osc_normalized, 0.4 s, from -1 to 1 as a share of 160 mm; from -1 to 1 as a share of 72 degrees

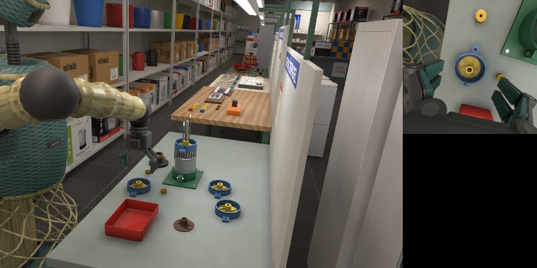R 496 108 830, 1 0 -100, 99 14 1, 106. Base. Camera 1057 -873 1359, -30 90 -32, 94 33 7

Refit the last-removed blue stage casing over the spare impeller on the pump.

[0.000, -0.004, -0.077, 0.000, 0.000, 0.003, -0.90, 0.000, 0.000, 0.000]
